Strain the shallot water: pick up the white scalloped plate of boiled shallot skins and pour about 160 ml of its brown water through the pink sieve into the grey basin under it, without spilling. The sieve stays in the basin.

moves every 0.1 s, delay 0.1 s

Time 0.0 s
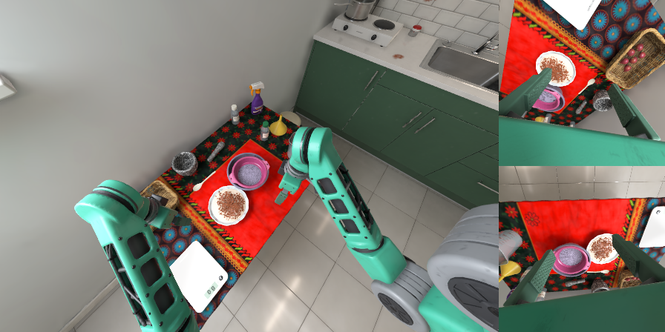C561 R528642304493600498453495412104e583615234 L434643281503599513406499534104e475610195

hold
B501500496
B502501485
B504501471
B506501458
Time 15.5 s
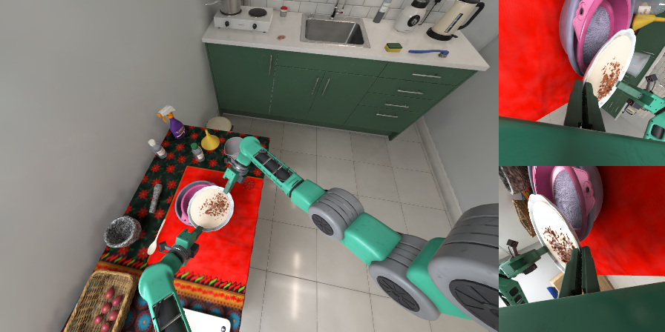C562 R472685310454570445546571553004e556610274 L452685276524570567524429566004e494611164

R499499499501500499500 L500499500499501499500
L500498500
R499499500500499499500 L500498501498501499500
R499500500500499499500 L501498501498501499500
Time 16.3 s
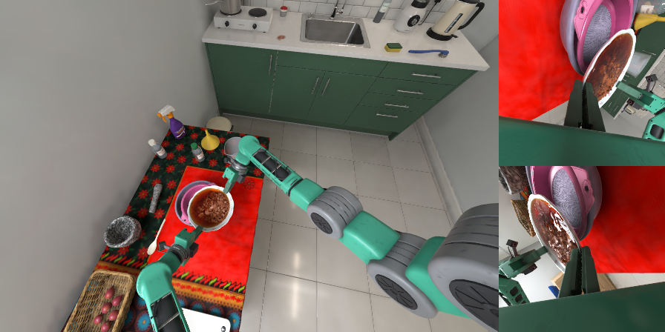C562 R473685310457571444549570552004e555609275 L452685276527571565521429568004e493611166

R499499500500499499500 L500499501
L500499501499501499500
R499499499501499499500
L500499500499501500500
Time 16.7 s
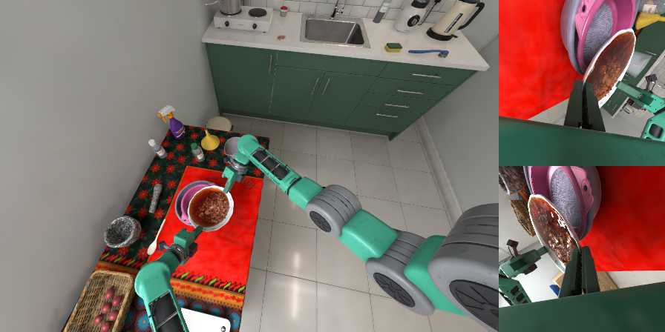C562 R473684310458571443550570551004e554608276 L453685276528571565520430569004e493611166

L500499500499501500500
R499500499500499500500
L500499501499501500500
R499499500501499499500 L500498501499501499500
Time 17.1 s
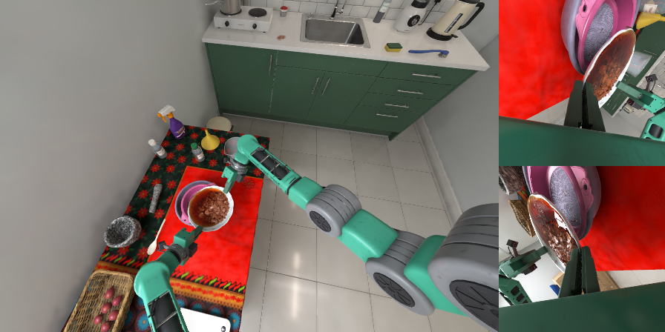C562 R473684310459571443550570551004e554608276 L453685276529571564519430569004e492611166

hold
hold
R499500499500499500500 L500499500499501500500
R499500499500499499500
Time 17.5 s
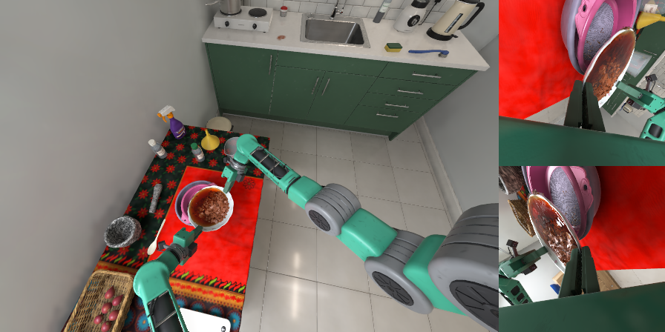C562 R473684310460571443551570551004e554608276 L453684276529571564518430569004e492611167

L499499501499501499500
hold
Re501505497 Le498498502
R500499499501499499500 L500499500499501500500
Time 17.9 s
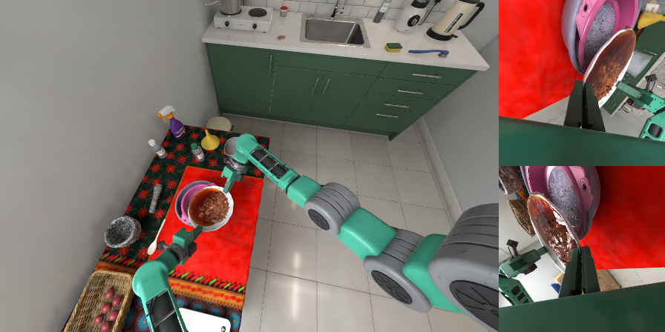C562 R473684310460571442552569550004e553608277 L452684276530571563518430570004e492611167

hold
R499499500500499499500 L500498501499501499500
hold
L500499501499501500500
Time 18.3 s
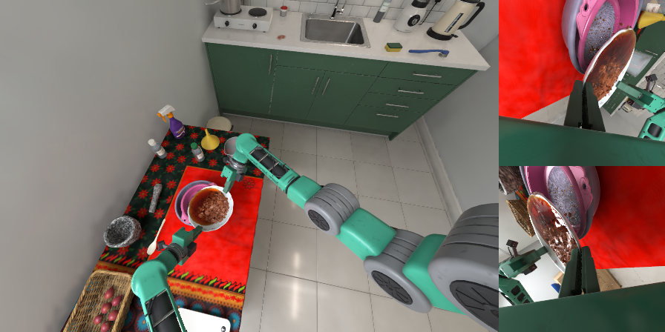C562 R473684310461571441553569549004e553608277 L453684276531571563517431570004e491610168

L500499500499501500500
R499500499501499499500 L500499500499501499500
hold
R499499500500499499500 L499499501499501499500
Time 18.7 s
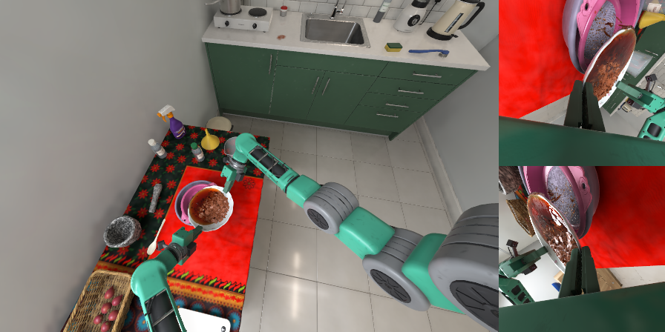C562 R473684310462572441554569549004e552608277 L453684276532571562516431571004e491609168

hold
L500499501499501500500
R499499499501499499500 L500499500499501500500
L500499500499501499500
